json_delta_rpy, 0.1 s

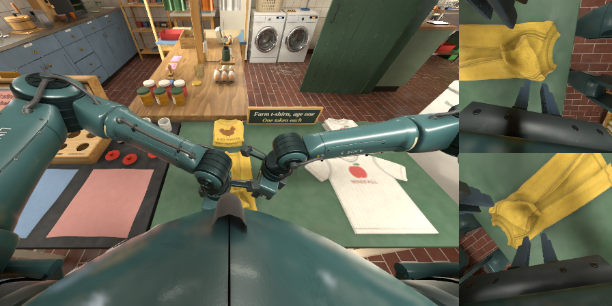R 330 -87 98, 5 19 -98, 93 -36 -2, 22. L 282 28 93, 3 -1 -100, -97 23 -4, 22. Base. Head 0 50. Camera 106 0 548, 64 0 -77, 0 -100 0

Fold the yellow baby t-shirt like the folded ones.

{"right": {"position": {"x": -12.6, "y": 0.2, "z": -5.6}, "rotation": {"roll": -0.5, "pitch": -1.4, "yaw": 3.8}}, "left": {"position": {"x": -3.1, "y": 2.0, "z": -6.2}, "rotation": {"roll": -1.8, "pitch": -0.5, "yaw": 2.2}}}
